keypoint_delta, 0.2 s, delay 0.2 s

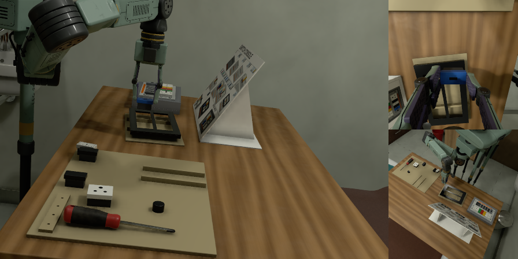R -91 317 1303, 0 100 -1, -100 0 -3, 44. Base. Camera 454, 4 29 96, 99 -14 0

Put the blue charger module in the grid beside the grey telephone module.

R506500618490500502512500503 B500500500
